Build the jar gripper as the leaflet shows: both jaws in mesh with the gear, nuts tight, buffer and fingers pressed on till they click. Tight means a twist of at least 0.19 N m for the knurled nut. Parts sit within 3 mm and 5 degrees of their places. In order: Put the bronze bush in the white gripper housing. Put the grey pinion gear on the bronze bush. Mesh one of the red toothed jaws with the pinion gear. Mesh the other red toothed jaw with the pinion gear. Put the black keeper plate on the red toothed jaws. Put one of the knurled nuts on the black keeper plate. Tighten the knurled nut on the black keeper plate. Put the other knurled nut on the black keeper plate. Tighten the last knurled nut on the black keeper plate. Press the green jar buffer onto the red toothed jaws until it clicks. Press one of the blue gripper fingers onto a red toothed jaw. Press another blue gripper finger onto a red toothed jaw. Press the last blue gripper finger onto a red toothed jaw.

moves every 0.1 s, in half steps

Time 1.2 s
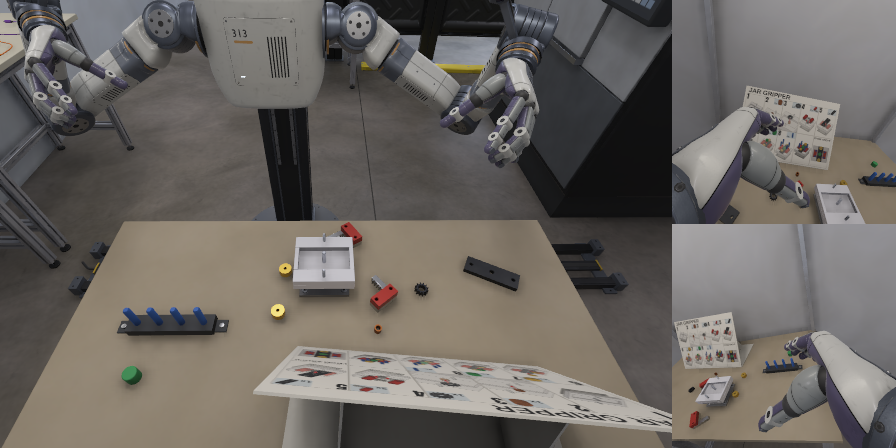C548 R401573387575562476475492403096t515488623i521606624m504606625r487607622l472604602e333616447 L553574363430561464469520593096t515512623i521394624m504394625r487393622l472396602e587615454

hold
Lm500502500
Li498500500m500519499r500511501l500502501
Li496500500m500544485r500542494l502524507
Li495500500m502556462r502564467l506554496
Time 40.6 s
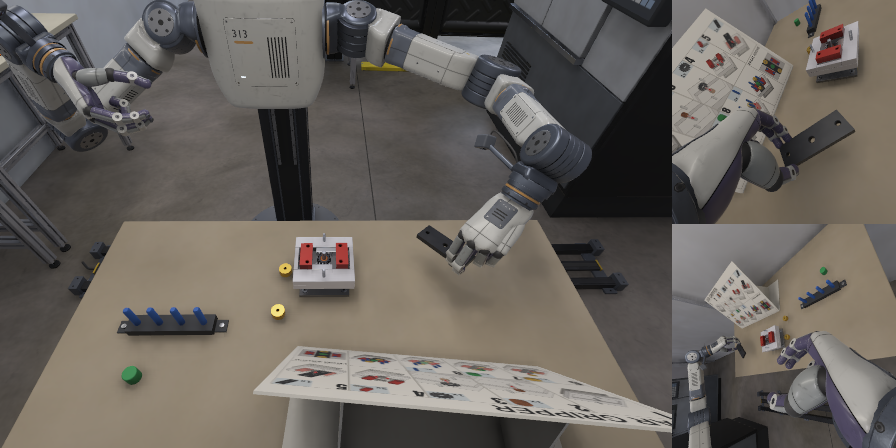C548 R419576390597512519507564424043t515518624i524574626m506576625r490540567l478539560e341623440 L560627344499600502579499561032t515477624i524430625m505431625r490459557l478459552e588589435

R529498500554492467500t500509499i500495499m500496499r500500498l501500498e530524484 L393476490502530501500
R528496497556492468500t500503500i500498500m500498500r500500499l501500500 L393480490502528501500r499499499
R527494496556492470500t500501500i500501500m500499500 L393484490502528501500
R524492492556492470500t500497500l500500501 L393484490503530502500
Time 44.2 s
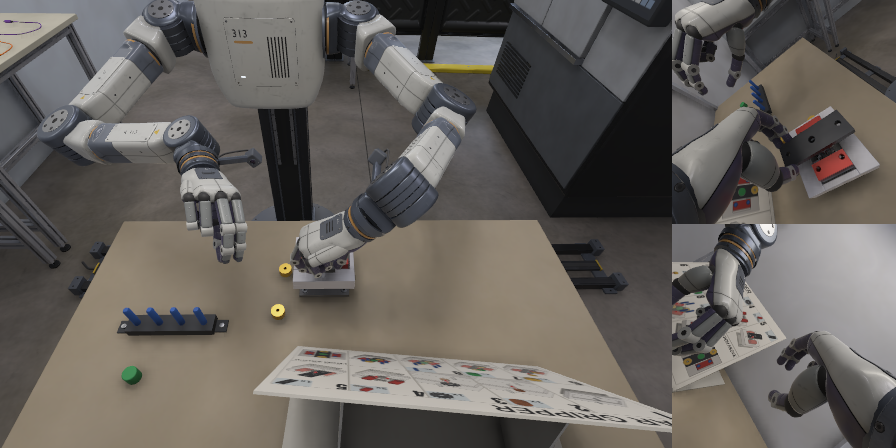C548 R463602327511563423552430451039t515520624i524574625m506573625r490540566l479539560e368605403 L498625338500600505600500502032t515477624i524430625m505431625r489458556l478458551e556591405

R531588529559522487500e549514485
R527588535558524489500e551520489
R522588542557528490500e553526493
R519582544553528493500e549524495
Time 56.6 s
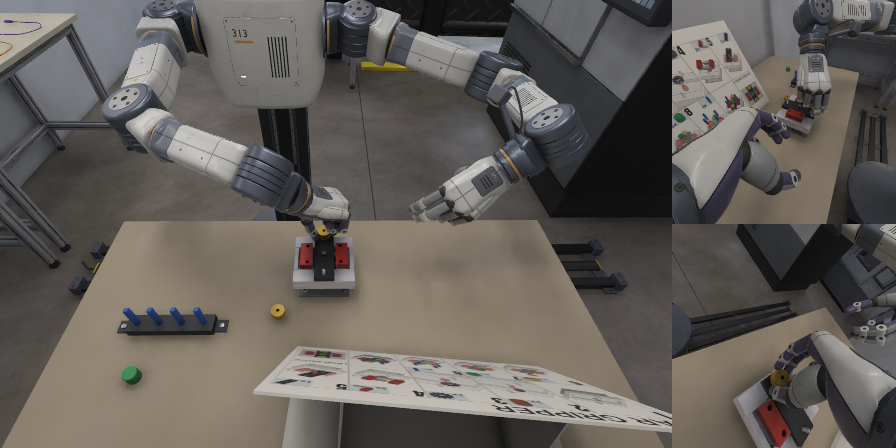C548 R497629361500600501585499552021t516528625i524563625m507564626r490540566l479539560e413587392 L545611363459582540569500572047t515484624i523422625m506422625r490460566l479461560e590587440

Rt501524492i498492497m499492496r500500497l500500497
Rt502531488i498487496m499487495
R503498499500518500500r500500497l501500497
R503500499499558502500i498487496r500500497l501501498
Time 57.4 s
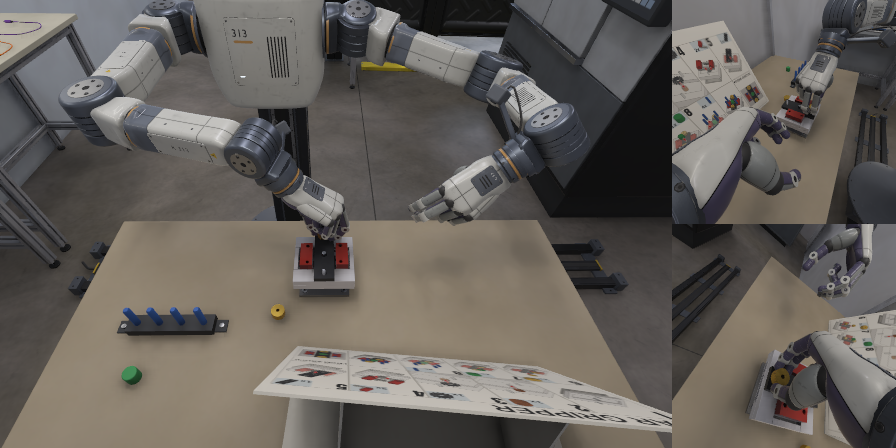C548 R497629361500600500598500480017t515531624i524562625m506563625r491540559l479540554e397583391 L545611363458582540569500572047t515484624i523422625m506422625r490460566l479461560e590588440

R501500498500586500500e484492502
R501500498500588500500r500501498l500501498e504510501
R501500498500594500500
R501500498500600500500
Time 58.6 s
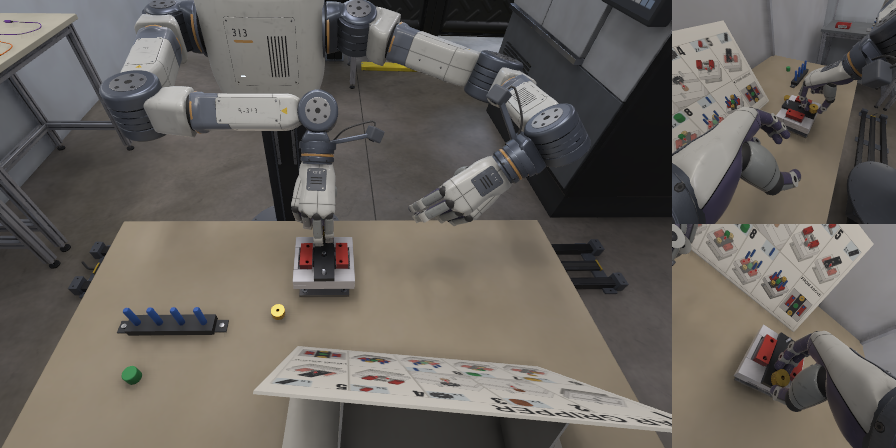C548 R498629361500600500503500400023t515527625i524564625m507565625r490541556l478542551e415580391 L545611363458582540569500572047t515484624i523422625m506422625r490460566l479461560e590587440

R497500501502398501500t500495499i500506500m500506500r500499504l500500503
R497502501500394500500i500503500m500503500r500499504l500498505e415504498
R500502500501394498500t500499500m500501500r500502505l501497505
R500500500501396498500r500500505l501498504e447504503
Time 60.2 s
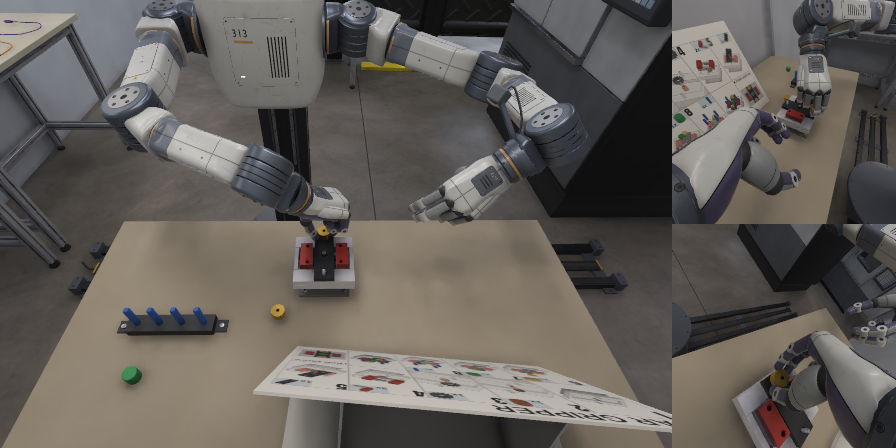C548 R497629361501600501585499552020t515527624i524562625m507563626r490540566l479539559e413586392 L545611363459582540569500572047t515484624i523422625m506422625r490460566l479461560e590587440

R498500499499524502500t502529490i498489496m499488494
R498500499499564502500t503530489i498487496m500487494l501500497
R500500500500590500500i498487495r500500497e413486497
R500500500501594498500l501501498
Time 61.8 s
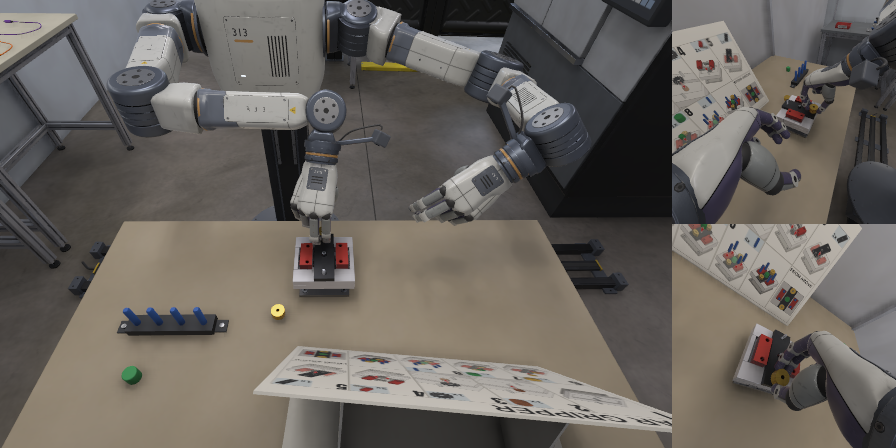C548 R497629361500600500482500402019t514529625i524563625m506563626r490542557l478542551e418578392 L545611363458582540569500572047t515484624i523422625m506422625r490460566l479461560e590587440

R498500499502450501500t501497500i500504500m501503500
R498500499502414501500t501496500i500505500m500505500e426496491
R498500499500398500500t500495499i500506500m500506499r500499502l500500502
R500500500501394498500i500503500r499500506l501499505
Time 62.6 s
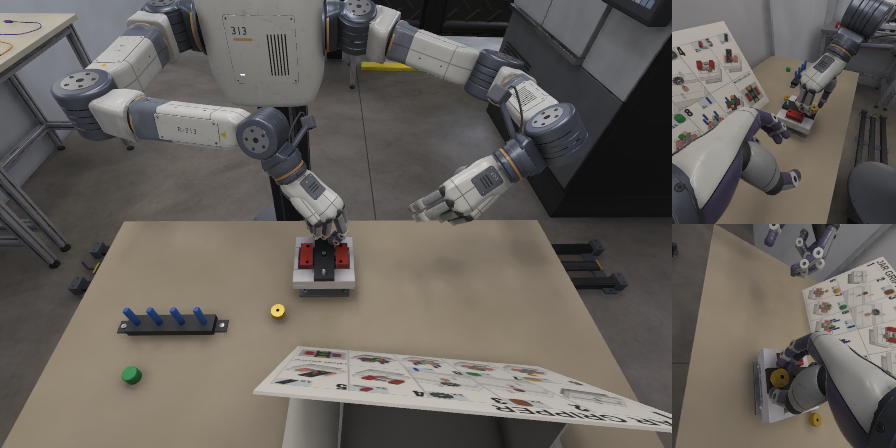C548 R497629361499600500586501449031t515524624i524569625m506570625r490540563l478540557e396580391 L545611363458582540569500572047t515484624i523422625m506422625r490460566l479461560e590587440

R500502500501412498500r500500502
R501500498501412498500r500500502
R501500498501410498500t500506500i500497501m500495500l500499501
R501500498500404500500
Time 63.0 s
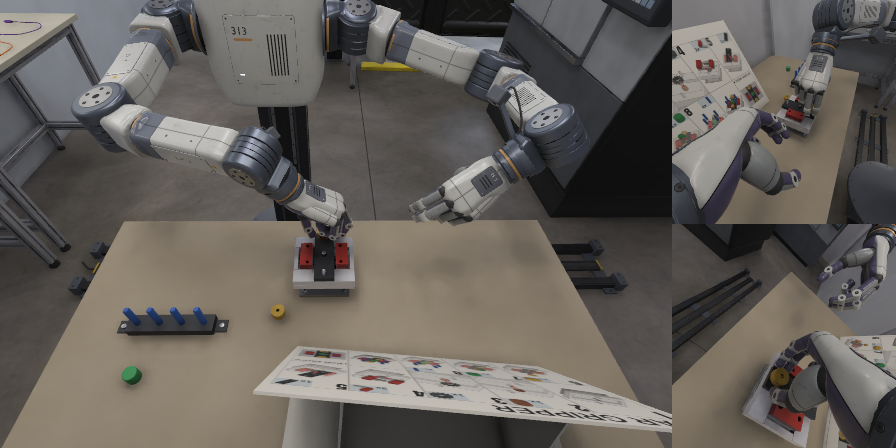C548 R497629360500600500599500517026t515527625i524568625m507567625r490540566l478539559e400586391 L545611363459582540569500572047t515484624i523422625m506422625r490460566l479461560e590587440

R502500501500404500500i500496500m500495500e588498502
R501500503499434497500t500505500i500494500m500495500
Rt500500499i500494500m500498500
Rt499501499i500495500m500501500
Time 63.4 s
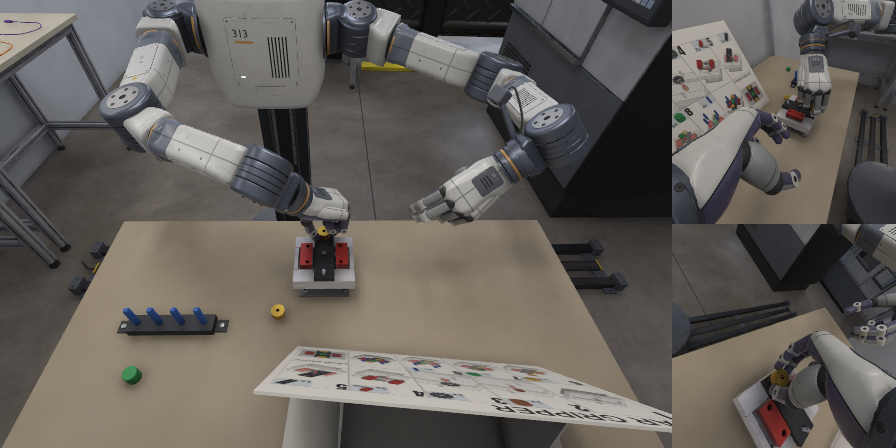C548 R497629361501600501586499552021t516528625i524563626m507564626r490540566l478539559e412586391 L545611363458582540569500572047t515484624i523422625m506422625r490460566l479461560e590588440

R500500500499500502500t499509498i499497499m500496499
Rt501520495i499493497m499491496r500501498l501501498
Rt502527491i498489495m499487494r500500497
R500500500500522500500t502522493i498490497m499490496l501501497
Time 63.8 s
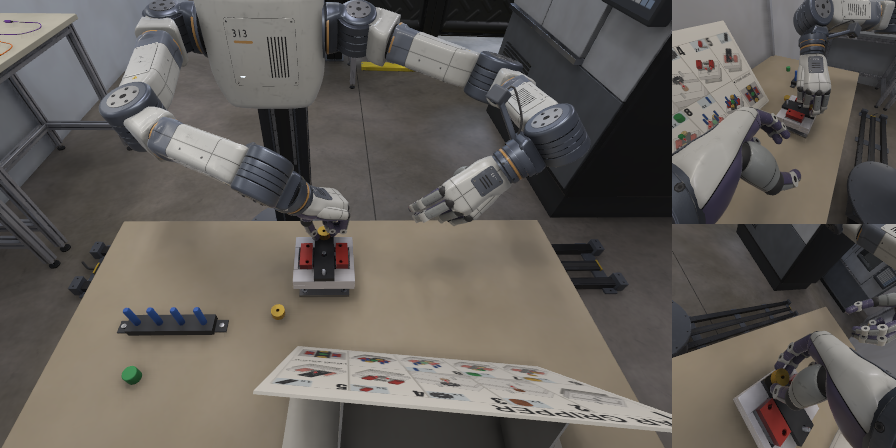C548 R497629361500600500586500551018t516530625i524563625m506562625r490540564l479540557e412586391 L545611363459582540569500572047t515484624i523422625m506422625r490460566l479461560e590588440

R500500500500562500500t501522492i498489496m500490496r500500497e437492493
R501498498500590500500t502524491m500489496r500500497l500500498e417472494
R500498500500592500500t502525491i498488496r500500497l500500498
R500500500501588498500t503528489i498486495m499487494r500500497l500500498e451446498
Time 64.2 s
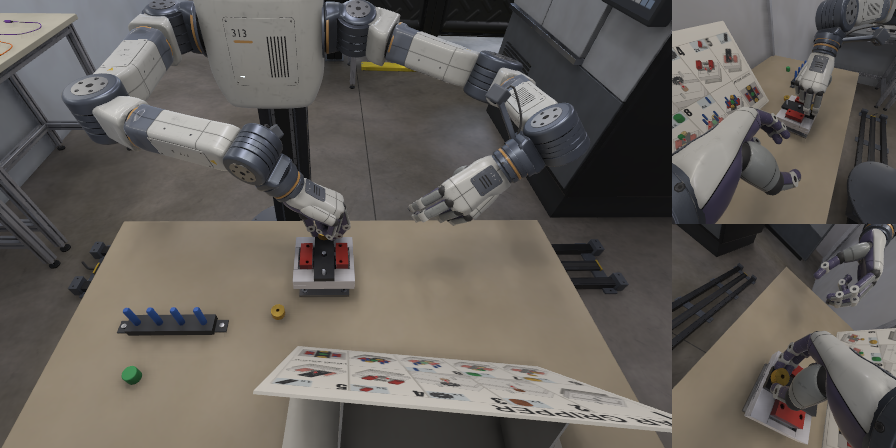C548 R497629361500600500600500495017t515531624i524563625m506563625r490540561l479540555e399582391 L545611363458582540569500572047t515484624i523422625m506422625r490460566l479461560e590588440

R501500498501586498500l500501498
R500500500500584500500r500501497l500501498e486474500
R500500500500586500500l500501498e503522499 Le500494500
R501500498501596498500e523540499 Le500500500
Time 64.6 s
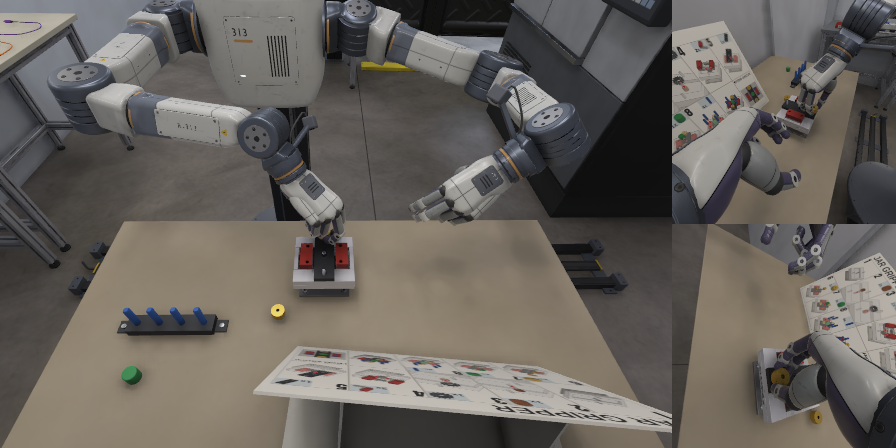C548 R497629361500600500579500439017t515531624i525562625m505562625r491541558l478541552e395577391 L545611363459582540569500572047t515484624i523422625m506422625r490460566l479461560e590587440

R501500498500606500500i497486495r499501499l500501498
R501500498500612500500
R501500498499612502500
R499500497501612503500r500501499
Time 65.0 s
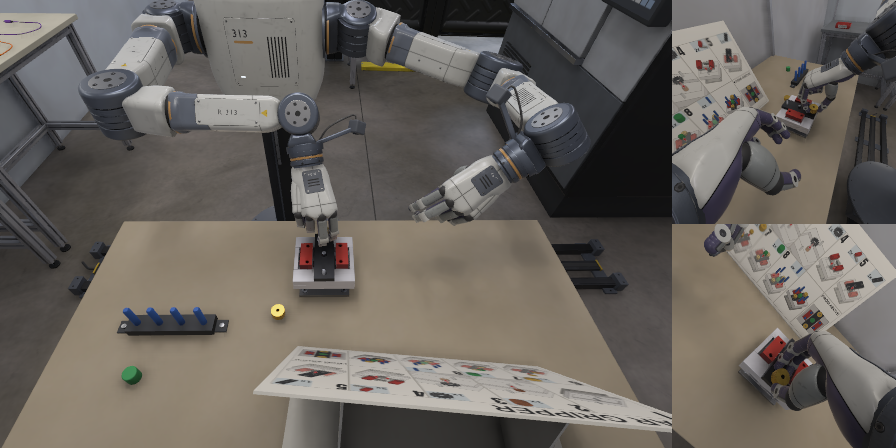C548 R497629361501600500515500401017t515531624i524562625m505562625r490542557l478542551e407579390 L545611363459582540569500572047t515484624i523422625m506422625r490460566l479461560e590588440

R499500497501602503500t502520493i498490496m500491496e591498511
R499500497501556503500t501506498i499497499m500497499
R499498497501500503500t500499500i500502500m500501500r500499501
R498500499502446501500t501497500i500504500m500504500
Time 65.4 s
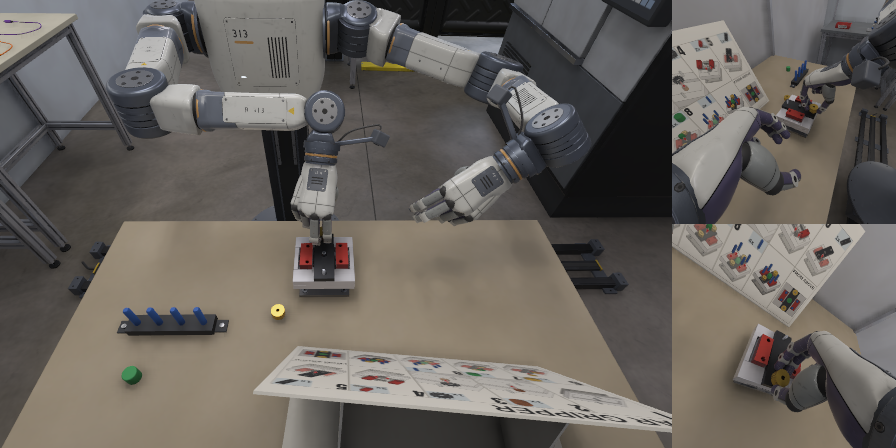C548 R497629361500600500485500401019t514528624i524562625m505563625r490542556l478542551e417579392 L545611363458582540569500572047t515484624i523422625m506422625r490460566l479461560e590588440

R497500501500412500500t501496500i500506500m500506500l500500501
R497502501500396500500t500496499i500506500m501507500r500500502l500498504e412502494
R497500501500392500500m501504500r500499506l500499503
R499500502501394498500t500499500m501501500r500500505l500499504
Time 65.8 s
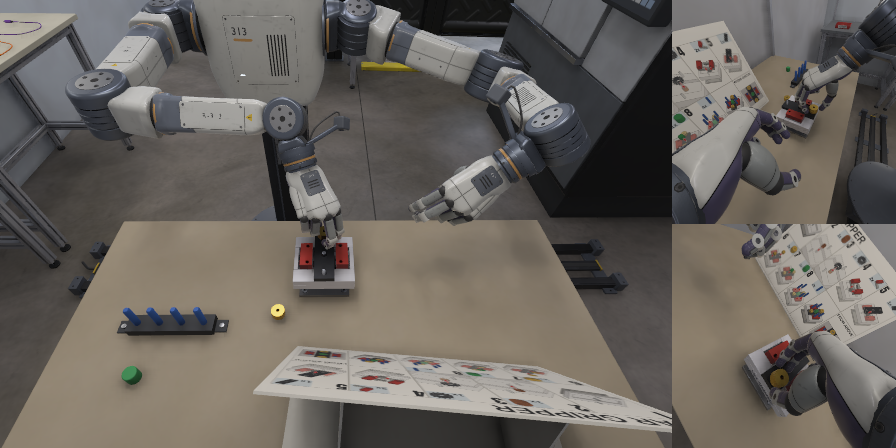C548 R497629361500600500558500418031t515524624i524569625m506570625r490540561l478541554e402579390 L545611363459582540569500572047t515484624i523422625m506422625r490460566l479461560e590587440

R500502500501398498500r500500503e450504502
R499502497501404498500r500500502l501498504
R499500497501410498500t500501500r500499503
R500498500501412498500l501499503
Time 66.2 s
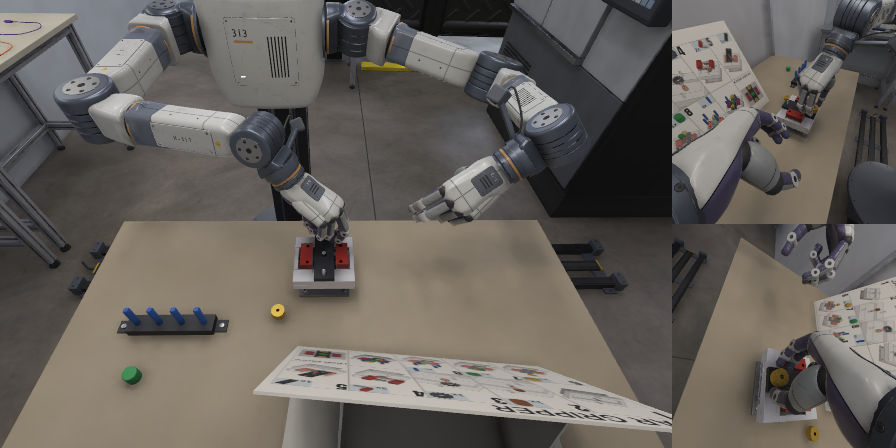C548 R497629360500600500596500471030t515524624i524570625m506569625r490540564l479539558e395582391 L545611363458582540569500572047t515484624i523422625m506422625r490460566l479461560e590588440

R500500500501412498500r500500502
R502500501501410498500t500505500i499496500m500496500
R503502499500404500500l500500501
R502502501500406500500i500496500m500496500r500500501e584494504
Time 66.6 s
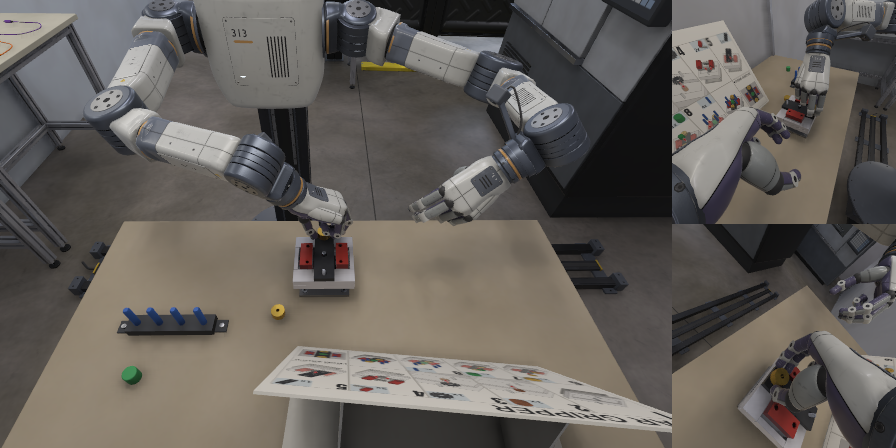C548 R497629360500600500594500535023t515528624i523566625m506566625r490540566l479539559e405588391 L545611363459582540569500572047t515484624i523422625m506422625r490460566l479461560e590588440

R502500501500438500500t500504500i500496500m500496500
R500498500498476499500t500499500i500496500m500496500
Ri500496500m500496500
R498500499500500500500t499502499i500501500m501500500
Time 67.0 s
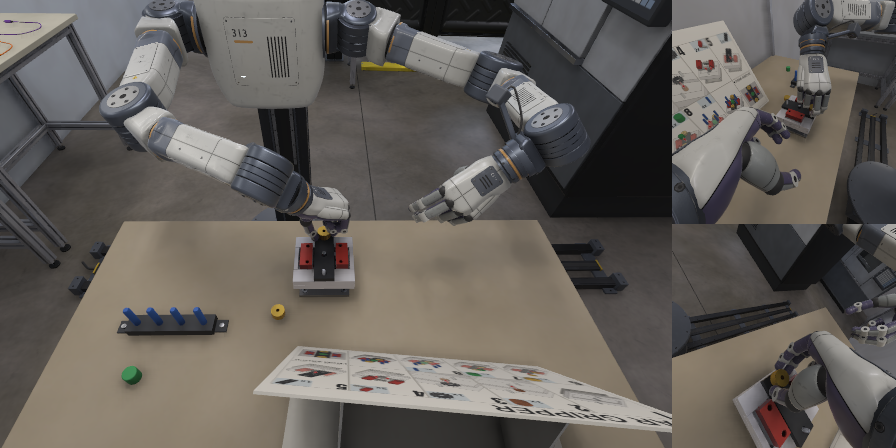C548 R497629361501600500585499552022t516526625i524563625m506563626r490540566l479539560e412586391 L545611363459582540569500572047t515484624i523422625m506422625r490460566l479461560e590588440

Rt501514497i499496499m500495498r500500498l500500499
Rt502524493i498491497m500490496r500500497l501500497
Rt503529489i498486495m499486493
Rr500500497
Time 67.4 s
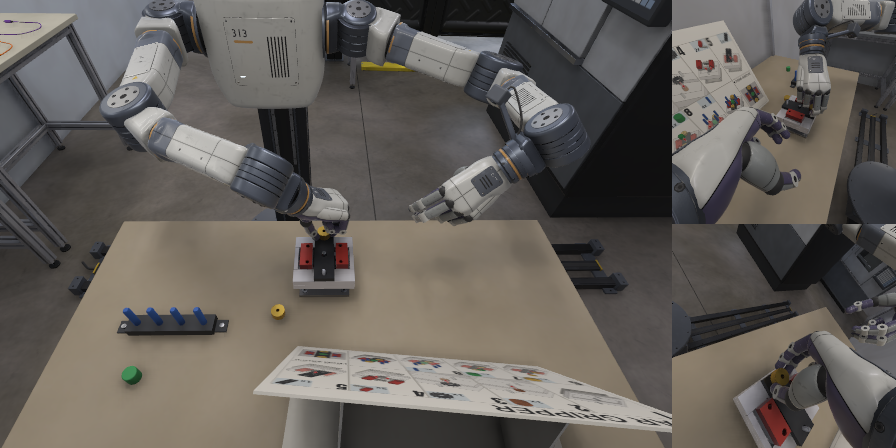C548 R497629360501600501585499552018t516530624i524563625m506563625r490540563l479539557e413586392 L545611363459582540569500572047t515484624i523422625m506422625r490460566l479461560e590588440

R502500501500510500500i498485495m499486493r500500497l501500497
R502500501499546502500t502527490i498486495m499486494
R500498500499582502500r500500497e418490496
R500498500500594500500m500488495r500500497l500500498
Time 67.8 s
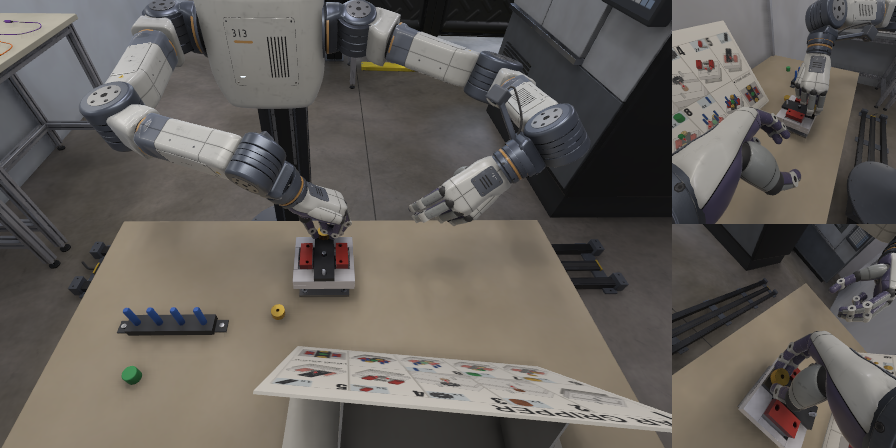C548 R497629361499600500599501517017t515530624i524563625m505562625r490540560l480539554e404586391 L545611363458582540569500572047t515484624i523422625m506422625r490460566l479461560e590588440

R500500500501590498500
R500500500501588498500e460454499
R502500501500586500500m499487494r500501498l500501498e478462500 Le500500500
R502500501500584500500e496494499 Le500500500
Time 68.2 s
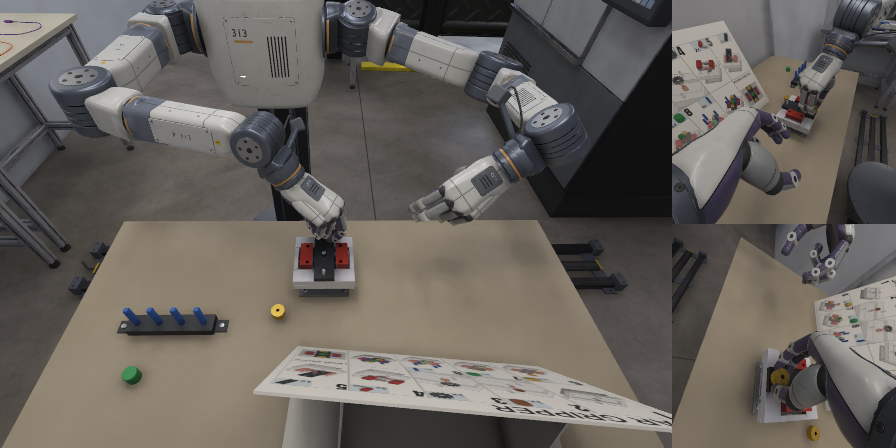C548 R497629361500600500590500457017t514530624i524562625m506562625r491540558l479540552e395578391 L545611363458582540569500572047t515484624i523422625m506422625r490460566l479461560e590588440

R500500500500588500500
R501500498500594500500t505527489r499501499l500501499
R501500498500600500500
R501500498500606500500
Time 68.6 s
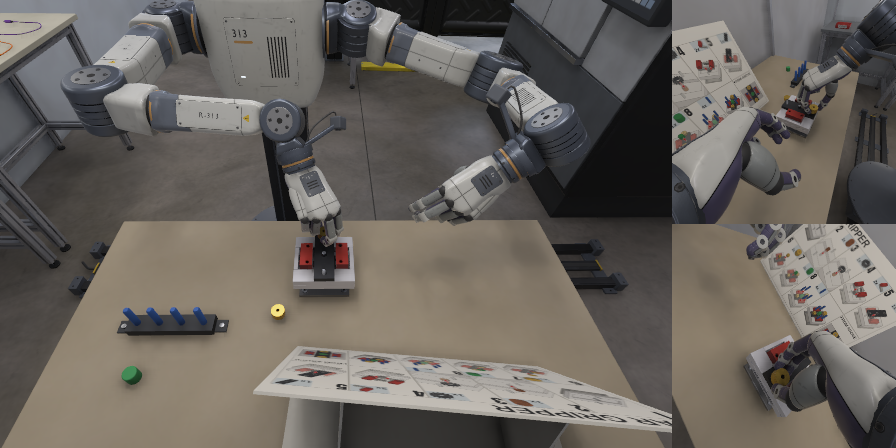C548 R497629361501600500545500411017t514530624i524562625m506562625r490541557l478541551e401578390 L545611363459582540569500572047t515484624i523422625m506422625r490460566l479461560e590588440

R501500498500612500500r500502499l500501500
R501500498502614501500e598494508
R501498498501590503500t503516495i498493498m500493497r500501500
R500498500501538503500t500502500i500499500m500499500r500499500l500499500
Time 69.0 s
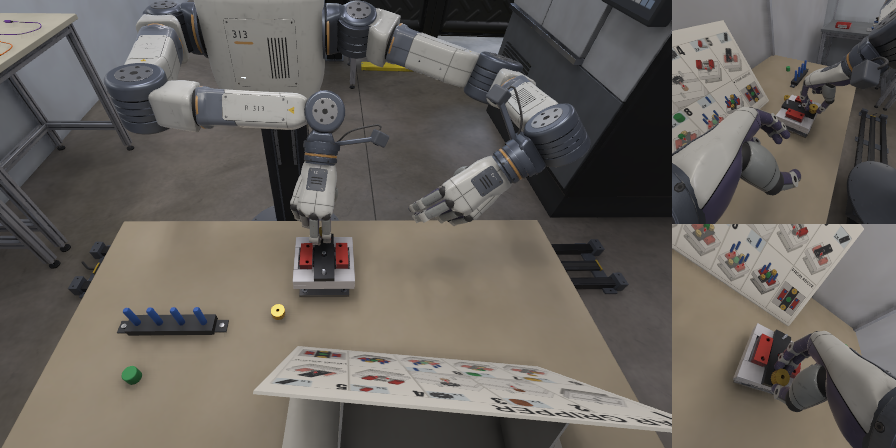C548 R497629361500600500480500402018t514530624i524562625m506563625r490542556l478542551e418577392 L545611363458582540569500572047t515484624i523422625m506422625r490460566l479461560e590588439

R498500499500482500500t500498500i500502500m500502500
R498500499502434501500t501496500i501504500m500504500r500499500
R500500500502404501500t501496500i500506500m500506500r500499502l501500501e419498491
R500500500500394500500t500496500i500506500l501500503
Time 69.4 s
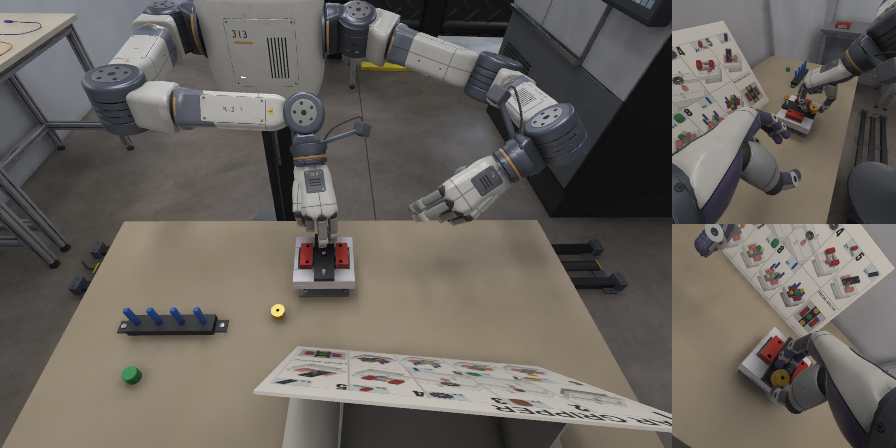C548 R497629361500600500527500404027t515525624i525567625m506568625r490541557l478541552e409577391 L545611363458582540569500572047t515484624i523422625m506422625r490460566l479461560e590588440

R497500501500394500500t500498500i499503500r500499506l501499503
R497502501501398498500r500499504l500498506e437506501
R498500499501404498500e456498501
R501498498501408498500t500501500r500500502
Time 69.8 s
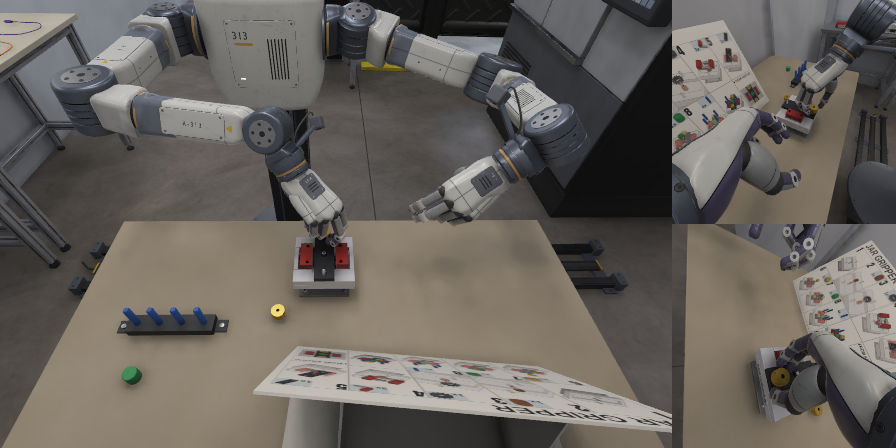C548 R497629361499600500583501444031t515524624i524569625m506569625r490540562l478539557e396577391 L545611363459582540569500572047t515484624i523422625m506422625r490460566l479461560e590588439

R501498498501412498500r500500502l501500502
R501500498501412498500m501500500r500500502
R500500500501412498500r500500502l501500501
R500502500501408498500t500505500i500496500m500495500r500501503l500500501
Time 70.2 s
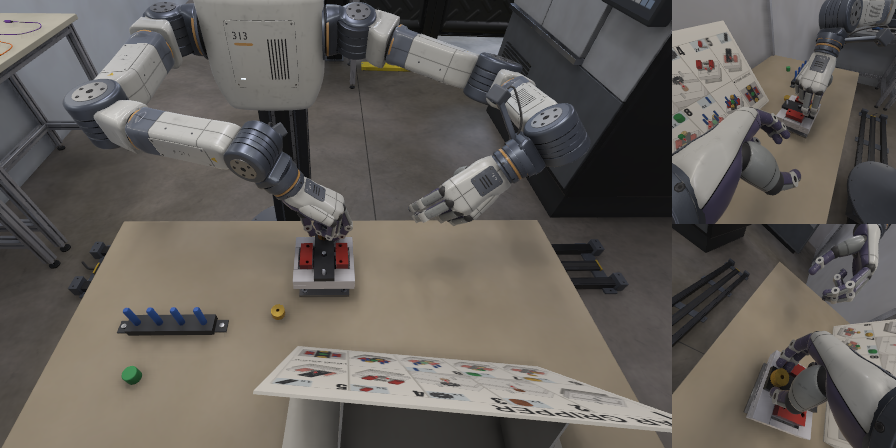C548 R497629361499600500600501495030t515525624i524569625m506569625r490540564l479539559e398584391 L545611363459582540569500572047t515484624i523422625m506422625r490460566l479461560e590588439

R500502500501402498500m500495500e575520503
R502500501501408498500t500505500m500495500e584492504
R502498501499442497500t500504500i500496500m500495500
Rt500499500m500500499
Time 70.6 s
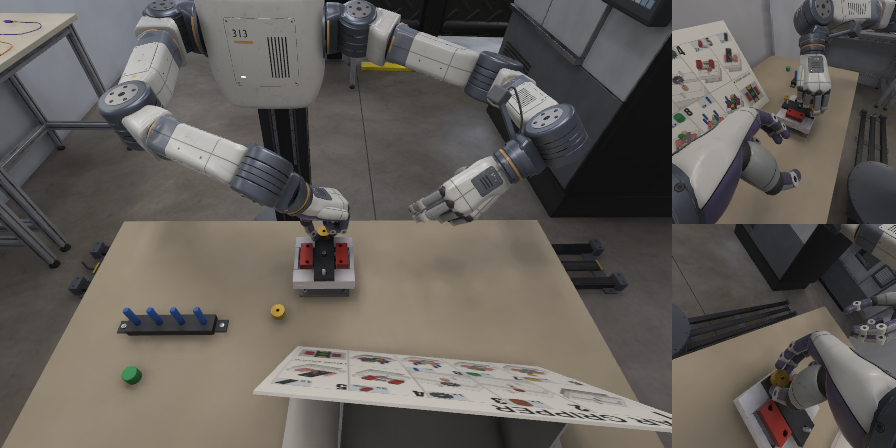C548 R497629361501600501586499552022t516528625i524564625m506564626r490541566l479539560e412585391 L545611363459582540569500572047t515484624i523422625m506422625r490460566l479461560e590588440

Rt499500500i500496501m500501500
R500500500499500502500t499504499i500501500m500498499
R501500498499502502500t501515496i499496498m500492498r500500498l500501498
R501502498499532502500t502520494i499493497m499490497r500500497l501500497
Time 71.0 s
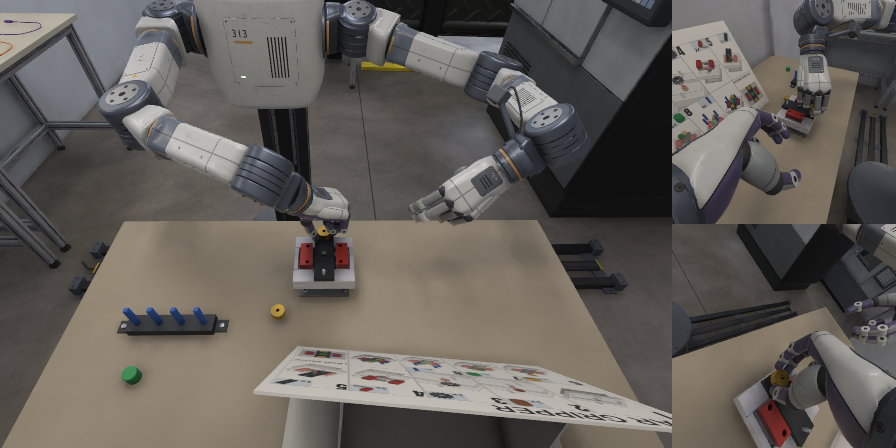C548 R497629361500600500587500550020t515529625i524563625m507563625r490541565l478539559e412585391 L545611363458582540569500572047t515484624i523422625m506422625r490460566l479461560e590588440

R499502497499572502500t502522493i499491497m499490496
R498500499500594500500t502522493r500500497l501501497e416478496
R500500500501592498500t502522492i498491497m500491496r500500497l501500497
R500500500501586498500t503525491i497489496m500489495
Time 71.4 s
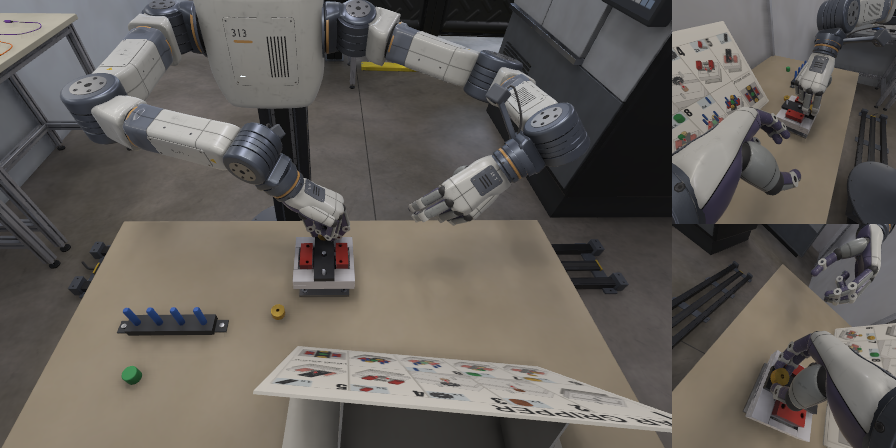C548 R497629361500600500600500491018t515530624i524563625m506562625r491541561l479540555e398581391 L545611363459582540569500572047t515484624i523422625m506422625r490460566l479461560e590587440

R502500501500584500500t503527490i497487496m500487495r500500497l500500498
R502500501500584500500l500500498e490488500 Le500500500
R502500501500588500500t503528489m500487494r499500497e507536500 Le500500500
R501502498501598498500r499501497l500501498e524544500
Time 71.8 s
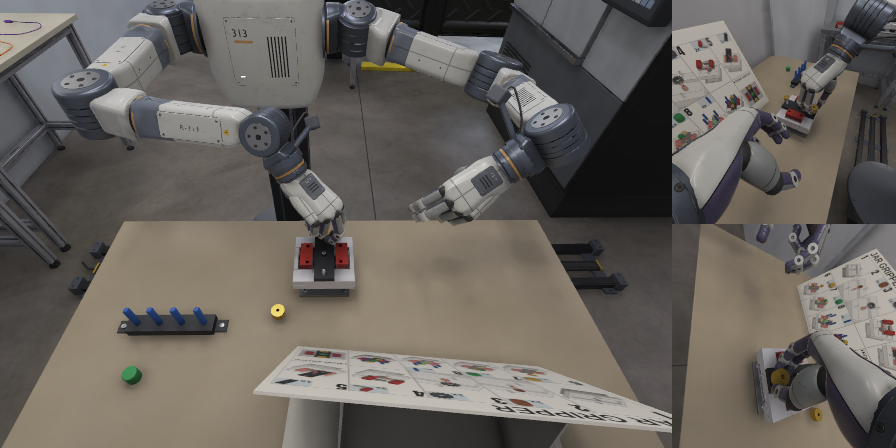C548 R497629361500600500577500436017t514530624i524563625m506562625r490540559l479539553e396579391 L545611363458582540569500572047t515484624i523422625m506422625r490460566l479461560e590587440

R501502498500608500500
R501500498502612501500
R501500498502612501500
R501500498501612503500t505528489r500501499l500501499e601486508
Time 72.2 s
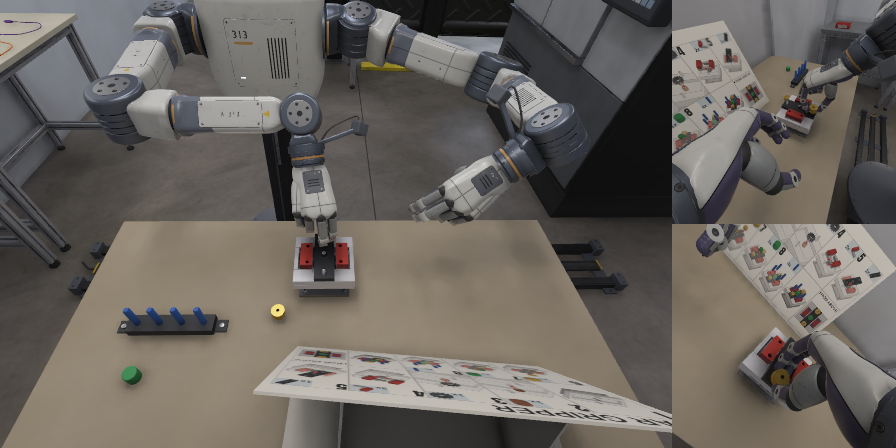C548 R497629361501600501511500401017t514530624i524562625m507562625r490541557l479541552e408582391 L545611363459582540569500572047t515484624i523422625m506422625r490460566l479461560e590588440

R500500500501588503500t503516495i499493498m499493497l500501500
R500500500499540502500t501502500i500499500m500499500r500499500l500500501
R498500499501482503500t500498500i500502500m500502500r500499501l500499501
R498502499502434501500t501496500i500504500m501504500e445494492
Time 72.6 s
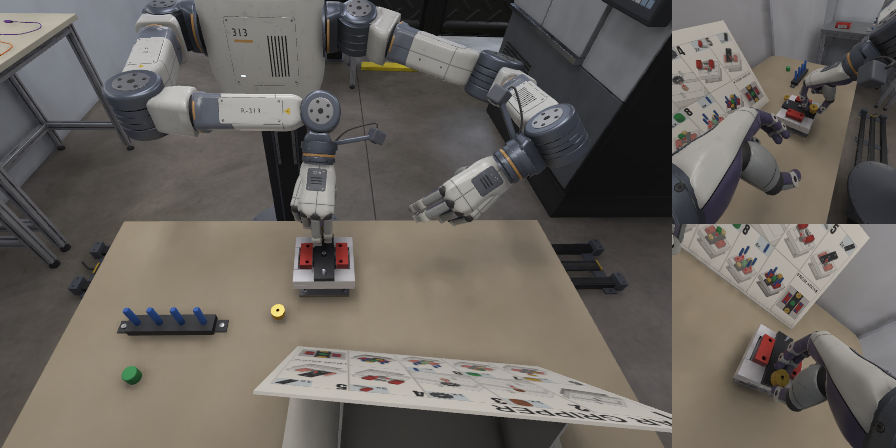C548 R497629361500600500496500400022t514527625i524563625m506564625r490541557l478541552e416580391 L545611363458582540569500572047t515484624i523422625m506422625r490460566l479461560e590587440

R500502500502406501500t501495500i500507500m500506500r500500502l500500501
R497500501500396500500t501496499m500505500r500500504l500500502
R497500501500394500500t501498500i500503500r500499504l501499505e428506499
R497502501501396498500t501500500m500501500r500500506
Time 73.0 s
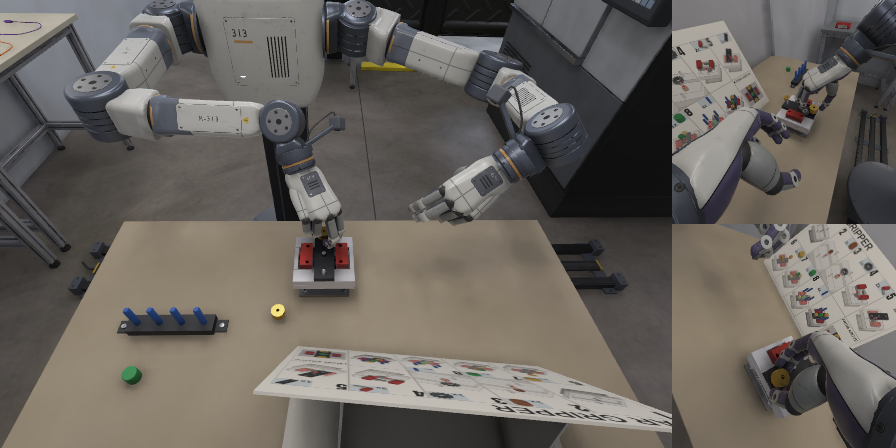C548 R497629361499600500563500422031t515523624i524569625m506569625r490540561l478540555e400580390 L545611363458582540569500572047t515484624i523422625m506422625r490460566l479461560e590587440

R500500500501398498500t500501500l500500503e460500502
R500500500501406498500l500500502
R499498497501410498500r500500502l500500502
R501500498501410498500
